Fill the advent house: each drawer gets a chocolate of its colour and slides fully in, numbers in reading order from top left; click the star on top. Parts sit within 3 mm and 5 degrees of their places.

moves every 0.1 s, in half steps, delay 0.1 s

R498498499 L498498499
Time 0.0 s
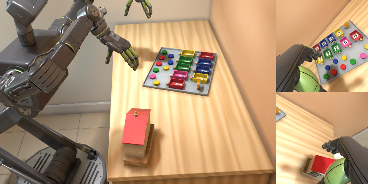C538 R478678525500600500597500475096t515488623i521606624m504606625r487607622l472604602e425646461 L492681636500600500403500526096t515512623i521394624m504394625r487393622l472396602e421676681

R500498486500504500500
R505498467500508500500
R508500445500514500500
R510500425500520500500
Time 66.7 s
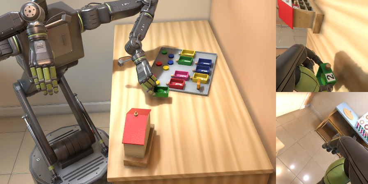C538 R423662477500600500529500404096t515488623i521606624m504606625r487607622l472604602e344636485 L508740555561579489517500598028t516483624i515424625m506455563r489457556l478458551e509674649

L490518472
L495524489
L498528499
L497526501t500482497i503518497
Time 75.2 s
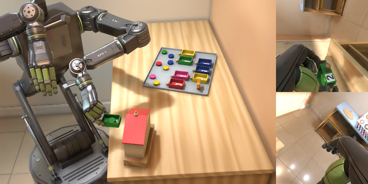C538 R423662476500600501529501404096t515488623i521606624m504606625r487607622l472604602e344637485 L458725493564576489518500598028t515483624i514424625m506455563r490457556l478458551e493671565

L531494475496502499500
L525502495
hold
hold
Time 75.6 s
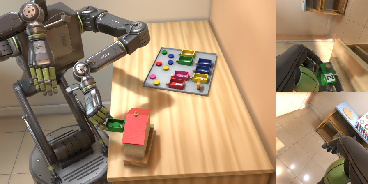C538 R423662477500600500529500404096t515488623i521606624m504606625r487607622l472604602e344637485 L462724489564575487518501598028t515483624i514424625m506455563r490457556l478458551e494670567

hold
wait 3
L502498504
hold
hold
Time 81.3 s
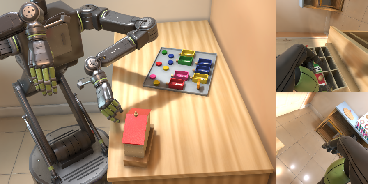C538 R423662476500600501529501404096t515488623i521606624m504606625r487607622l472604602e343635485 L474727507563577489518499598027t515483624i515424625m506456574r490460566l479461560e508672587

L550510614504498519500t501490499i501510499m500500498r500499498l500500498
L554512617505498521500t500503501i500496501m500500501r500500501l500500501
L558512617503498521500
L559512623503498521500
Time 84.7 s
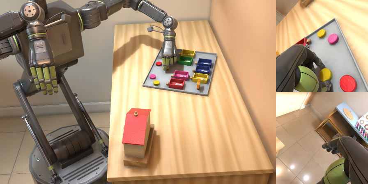C538 R423662477500600500529500404096t515488623i521606624m504606625r487607622l472604602e344636485 L526748620500600500512500599015t515474625i515432626m506456574r490460566l479461560e476679688

Lt501491497i501509497m500500498r500500498l500500498
Lt501486496i502513496m500500497r500500497l501500497
Lt501486496i502513496m500500497r500500497l501499497
Lm500500497r500500497
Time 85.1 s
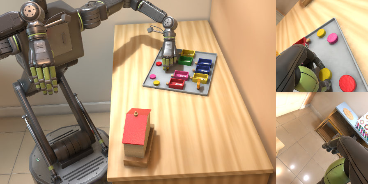C538 R423662477500600500529500404096t515488623i521606624m504606625r487607622l472604602e344636485 L526748620500600500512500599012t515473624i516434625m506456572r490460563l479461557e476679688

L498494499m500500497r500500497l501499498
L498478499m500500497r500500497l500500498
L504458498500496500500
L526446484500484500500m500500497r500499497l500500498
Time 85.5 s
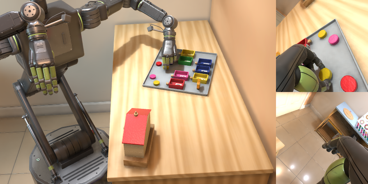C538 R423662477500600500529500404096t515488623i521606624m504606625r487607622l472604602e344636485 L527744620500600500511500599012t515472624i516434625m507456568r490460560l479460554e476678688

L551444465500470500500e530498481
L577456448502460501500t501487497m500500497r500499498l500499498
L593470438500452500500
L596488435500448500500m500499498r500499498l500499498
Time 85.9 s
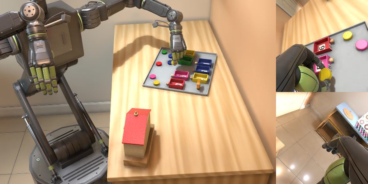C538 R423662477500600500529500404096t515488623i521606624m504606625r487607622l472604602e344636485 L542735610499600500483500599012t515473624i516434625m507456565r490459557l478459552e485676682

L595502436501446498500
L589512440501448498500
L583516446499452497500m500500499r499499499
L563514458499462497500
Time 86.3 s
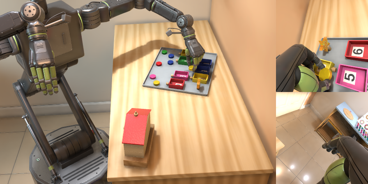C538 R423662477500600500529500404096t515488623i521606624m504606625r487607622l472604602e344636485 L562737597499600500448499585013t515473624i516434625m507455563r490458556l478459551e498674669

L541510472499474497500
L521504487
L504500498501496498500
hold
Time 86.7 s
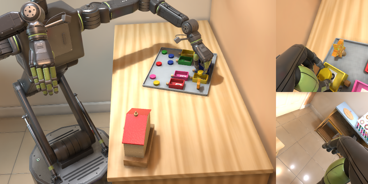C538 R423662477500600500529500404096t515488623i521606624m504606625r487607622l472604602e343636485 L568739593499600500438499578012t515472624i516434625m507455563r490458555l478459551e501674664

hold
hold
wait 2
L496496502
hold
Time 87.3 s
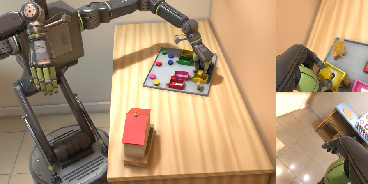C538 R423662477500600500529500404096t515488623i521606624m504606625r487607622l472604602e343636485 L567739594500600501438499578012t515472624i516434625m507455563r490458555l478459551e501674665

hold
hold
L501508496498502499500t502486497r500499500
L502518494498506499500
L501522496
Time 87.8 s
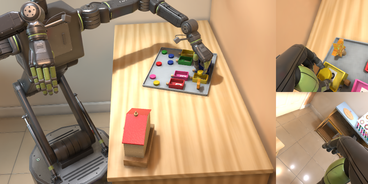C538 R423662477500600500529500404096t515488623i521606624m504606625r487607622l472604602e343636485 L568741593500600500439500579012t515472624i516434625m507455563r490457556l478459551e502674664

L499522497
L498522499
L498518499t502490497i501510497
L497510501t500497499i500503499
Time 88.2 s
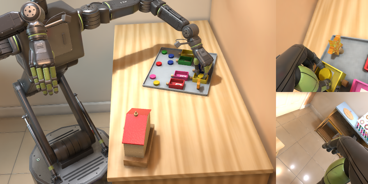C538 R423662477500600500529500404096t515488623i521606624m504606625r487607622l472604602e344636485 L568746593500600500440500580012t515472624i516434625m507455563r490457556l478459551e503675662

Lt500501500i500499500
L497496501t499503500i500497500
Lt500503500i501497500
Li500498500
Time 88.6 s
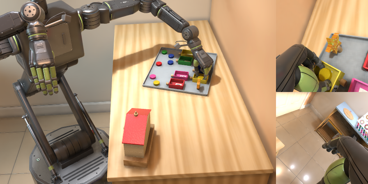C538 R423662477500600500529500404096t515488623i521606624m504606625r487607622l472604602e343636485 L568747593500600500440500580016t515475624i515431625m507455563r490457556l478459551e503675662

Lt500503500m500500502r500501501l500501501
Lt500502500m500501502r500501502
Lm500501503l500500501
Lr500500502l501500502
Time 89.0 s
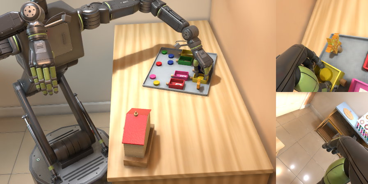C538 R423662477500600500529500404096t515488623i521606624m504606625r487607622l472604602e343636485 L568747593500600500440500580019t515478624i516430625m507456565r490458557l478459552e503675662

hold
L497494501
L497476501
L494456501499504497500t500506500i500494500m500500503r500500502l500500502
L489460502503518485500t500511500i500488500m500500505r500500503l501502503
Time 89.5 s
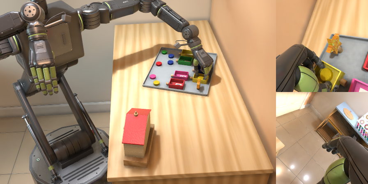C538 R423662477500600500529500404096t515488623i521606624m504606625r487607622l472604602e343636485 L568744592500600500440500580020t515478624i515429625m507456566r490458559l478459553e502674664

L482476505505534475500m500500506r500500503l501502503
L479488505505544467500l501501503
L479494505505548465500m500500503r500500502
L479498505506550463500r500500502l500500502
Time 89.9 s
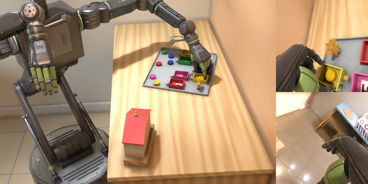C538 R423662477500600500529500404096t515488623i521606624m504606625r487607622l472604602e343636485 L566739593520598500464507593036t515488624i515418625m507456573r490458562l479461557e498674669

Re502498501 L478500507506550463500e477508526
L477500509506550463500r500501501l500500501
L478500507504550462500r500501501
L480502508505548465500
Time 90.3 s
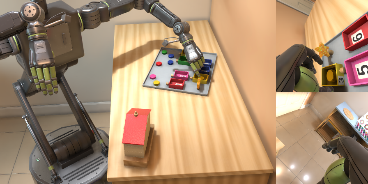C538 R423662477500600500529500404096t515488623i521606624m504606625r487607622l472604602e343636485 L562739595545589492502508600036t515489624i515418625m507457574r490458564l479461559e493675675

L483500508505544467500r500501501
L487500505504534473500
L489500505502524482500r500501501
L494498501501512491500
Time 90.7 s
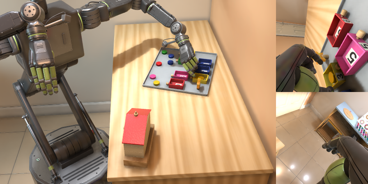C538 R423662477500600500529500404096t515488623i521606624m504606625r487607622l472604602e343636485 L560740596559578479531501595036t515489624i515418625m507457574r490460566l479461559e490678677

hold
hold
L504510498500502500500
L508524496502502501500t500494500i500506500
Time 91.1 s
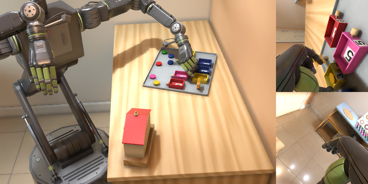C538 R423662477500600500529500404096t515488623i521606624m504606625r487607622l472604602e343636485 L560740596560576477535500594036t515489624i515418625m507457574r490460566l479461559e490678677

L508530496t500497500i500503500
L501528498t500490499i500509499m500500498r500500498l500499499
L497516501t500496500i500505500m499500500r500499500l500500501
Lt500495500l501500500
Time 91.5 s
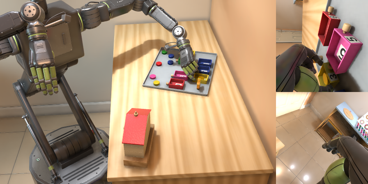C538 R423662477500600500529500404096t515488623i521606624m504606625r487607622l472604602e343636485 L561746595560577478535500594030t515485624i515422625m507456573r490460565l478461559e493678675

Lt502487498i502514498m500500498r500500498l501500498
Lt503478496i503522496r500500497
Lt502478495i502522495m501500497r500500497l501500497
Lt502476495i502524495m500500497r500500497l501500497
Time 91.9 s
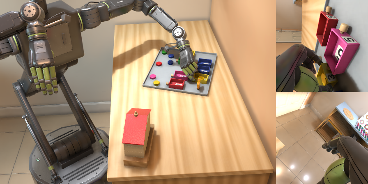C538 R423662477500600500529500404096t515488623i521606624m504606625r487607622l472604602e343636485 L561746595560577478535500594028t515483624i516424625m506456571r490459563l479461557e493678675

L497496501m500500497r500500497
L496480499t503477495m500500497r500500497l500500498
L492460502m500500497r500500497l500500498
L476438503
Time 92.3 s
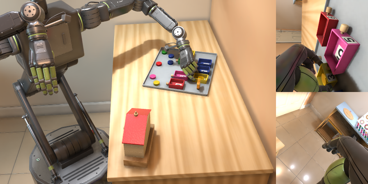C538 R423662477500600500529500404096t515488623i521606624m504606625r487607622l472604602e343636485 L561744595560577478535500594028t515483624i515424625m506456567r490460560l479461554e491678676

L458430508m500500497r500499498l500499498
L435440506e453496540
L417458501e447498542
L412472483m500499498r499499499l500499499
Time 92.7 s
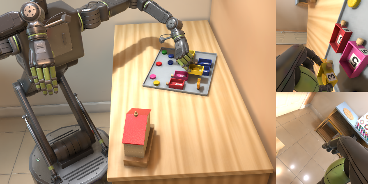C538 R423662477500600500529500404096t515488623i521606624m504606625r487607622l472604602e343636485 L550732596560577477535500594028t516483624i515424625m506456564r490459557l479460552e482677684

L416482464501498498500
L424490445
L433492435500496500500t501477495r500499499l500499500e521486487
Re503502499 L442494429e533504477
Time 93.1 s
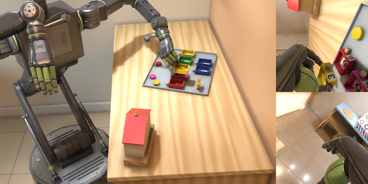C538 R423662477500600500529500404096t515488623i521606624m504606625r487607622l472604602e344636485 L533728588561576478535499594028t516483624i515424625m506455562r490458557l478459551e482672685

Re501502498 L447496425497496501500e543514466
L450496420
L450494417500496500500
L448494413500496500500
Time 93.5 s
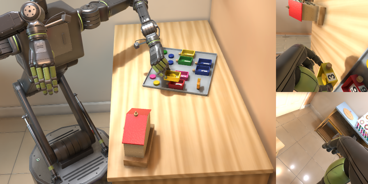C538 R423662477500600500529500404096t515488623i521606624m504606625r487607622l472604602e344636485 L521728572561577479532500595028t515483624i515424625m506455562r490457556l478458551e493675675

L441494409498496499500
L430494408498496499500
L418494407
L410494409500496500500e562494353
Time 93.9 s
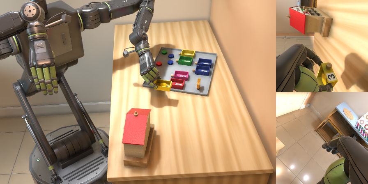C538 R423662477500600500529500404096t515488623i521606624m504606625r487607622l472604602e344636485 L508727552562576481530500595028t515483624i515424625m506455562r490457556l478458551e508674652

L404494410e547494339
L398494416498498499500e530496329
L395494423498496499500
L394494432
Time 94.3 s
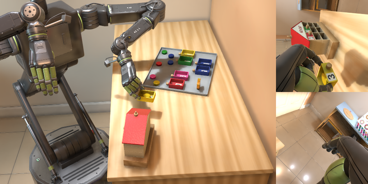C538 R423662477499600500529500404096t515488623i521606624m504606625r487607622l472604602e344636485 L487727534563576483528499596028t515483624i515424625m506455562r490457556l478458551e515673616

L395496440500498500500
L400496448500498500500e461506359
L406494453500496500500e448502370
L417494451
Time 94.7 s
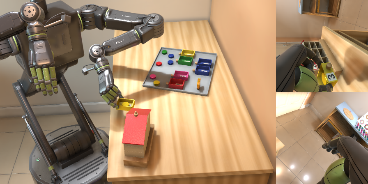C538 R423662477500600500529500404096t515488623i521606624m504606625r487607622l472604602e344636485 L466726521563576484525499597028t515483624i515424625m506455562r490457556l478458551e507675585

L427496448498498499500
L441496440497496501500
L454496432
L474494421500498500500t500477495e455496450
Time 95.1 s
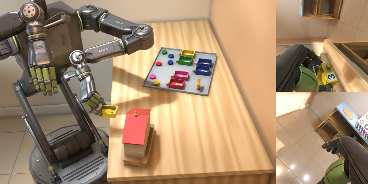C538 R423662476500600500529500404096t515488623i521606624m504606625r487607622l472604602e344636485 L451725509564576486522500597028t515483624i515424625m506455562r490457556l478458551e495677567

L488494414500498500500e462490460
L506494410500498500500
L519496409500498500500
L534494414497498501500
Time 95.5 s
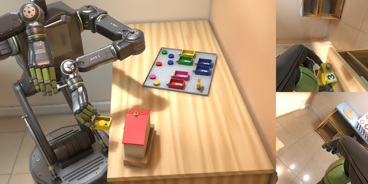C538 R423662476500600500529501404096t515488623i521606624m504606625r487607622l472604602e344636485 L449725489564576488520499598028t514483624i515424625m506455562r490457556l478458551e487676559

L544496428497498501500
L546496454
L540496477e510494510
L526496494
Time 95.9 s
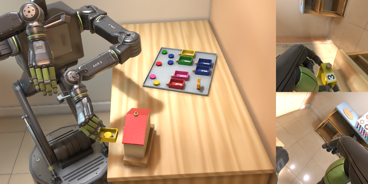C538 R423662476500600500529501404096t515488623i521606624m504606625r487607622l472604602e344636485 L457725476564576489518499598028t514483624i515424625m506455562r490457556l478458551e486676559

hold
hold
hold
hold
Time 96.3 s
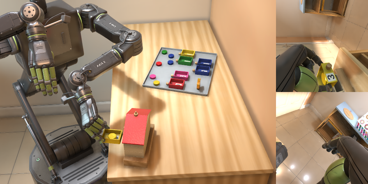C538 R423662476500600500529501404096t515488623i521606624m504606625r487607622l472604602e343635485 L460724475564576488519500598028t514483624i515424625m506455562r490457556l478458551e486676559

hold
L502498504
L504498505
hold
hold
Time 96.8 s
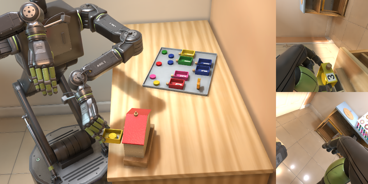C538 R423662476500600500529500404096t515488623i521606624m504606625r487607622l472604602e343635485 L460724475564576488519500598028t514483624i515424625m506455562r490457556l478458551e487676560

hold
L507494500
L513492499499500502500
L517494500
L517496500
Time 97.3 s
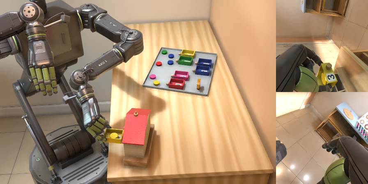C538 R423662476500600500529500404096t515488623i521606624m504606625r487607622l472604602e343635485 L462724475564576488519500598028t514483624i515424625m506455562r490457556l478458551e488676561

L516498499
L514498500t503477495i503524494
L509498501
hold
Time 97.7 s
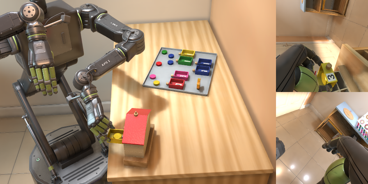C538 R423662476500600500529501404096t515488623i521606624m504606625r487607622l472604602e343635485 L465724474564576488519500598028t515483624i515424625m506455562r490457556l478458551e489676561

hold
hold
hold
L520498499
L537498496
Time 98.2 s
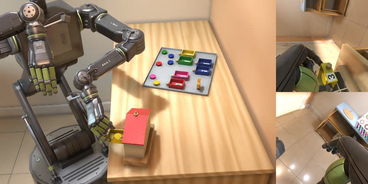C538 R423662476500600500529500404096t515488623i521606624m504606625r487607622l472604602e343635485 L466724474564576487519500598028t515483624i515424625m506455562r490457556l478458551e490676562

L538498497
L528498498t501482497i502518497
Lt500494499i501506499
Lt500501500i500499500
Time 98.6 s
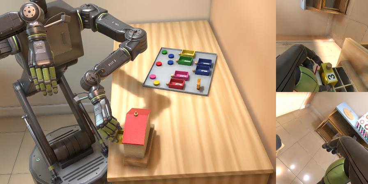C538 R423662476500600500529501404096t515488623i521606624m504606625r487607622l472604602e343635485 L473724473564576488519500598029t515484624i515423625m506455562r490457556l478458551e492676564

Lt500503500i500497500
L501498503t500505500i500496500
Li500496500m500501505r500500503l500502504
Lm500501506r500501504l500501503
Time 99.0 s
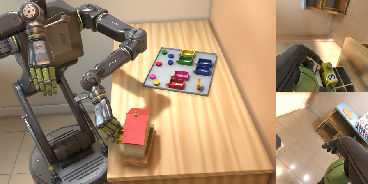C538 R423662476500600500529500404096t515488623i521606624m504606625r487607622l472604602e343635485 L473724473564576488519500598036t515489624i515419625m506456564r490458557l478459552e492676564

Li500499500m500499507r500502507l501502505
L498498503t500499500m500500506l501500503
L484500506t500499500m500500505r500499503l500500503
L469504513501500496500r500500502l500500502
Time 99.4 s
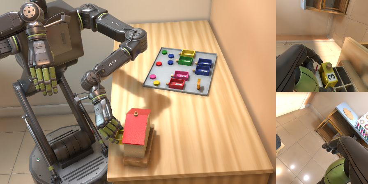C538 R423662476500600500529500404096t515488623i521606624m504606625r487607622l472604602e343635485 L471724473564576487519500598036t515489624i515418625m506456572r490459564l478460557e491676564

L462506527500500493500m500500502r500500502
L463506540498500492500l501500501e498500499
L480504540500500493500r500501501l501500501e503494502
L502500528
